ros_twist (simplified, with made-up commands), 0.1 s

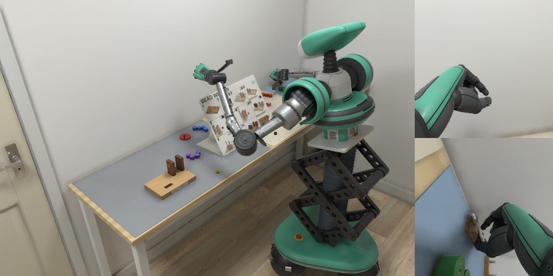R 716 -503 825, 19 -70 -69, 96 0 27, 13, tips 15 27 125, 15 66 126, 6 44 75, -10 40 66, -22 39 60. L 600 273 1130, 56 -55 -62, -81 -20 -55, 0, tips 16 -38 125, 16 -56 126, 6 -43 74, -10 -40 66, -21 -39 60. Base. Camera -709 1462 1773, 65 -58 -50, -69 -72 -6

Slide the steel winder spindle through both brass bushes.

right_twist: {linear: {x: 0.000, y: 0.000, z: 0.000}, angular: {x: 0.00, y: 0.00, z: 0.00}}
right_gripper: {position: 0.012}
right_thumb: {thumb_x: 0.000, thumb_y: 0.023, thumb_z: -0.003}
right_index: {index_x: 0.001, index_y: -0.016, index_z: 0.000}
right_middle: {middle_x: 0.000, middle_y: 0.000, middle_z: 0.000}
right_ring: {ring_x: 0.000, ring_y: 0.000, ring_z: 0.000}
right_little: {little_x: 0.000, little_y: 0.000, little_z: 0.000}
left_twist: {linear: {x: 0.000, y: 0.000, z: 0.000}, angular: {x: 0.00, y: 0.00, z: 0.00}}
left_gripper: {position: 0.000}
left_thumb: {thumb_x: 0.000, thumb_y: 0.000, thumb_z: 0.000}
left_index: {index_x: 0.000, index_y: 0.000, index_z: 0.000}
left_middle: {middle_x: 0.000, middle_y: 0.000, middle_z: 0.000}
left_ring: {ring_x: 0.000, ring_y: 0.000, ring_z: 0.000}
left_little: {little_x: 0.000, little_y: 0.000, little_z: 0.000}
cmd_vel: {linear: {x: 0.000, y: 0.000}, angular: {z: 0.00}}
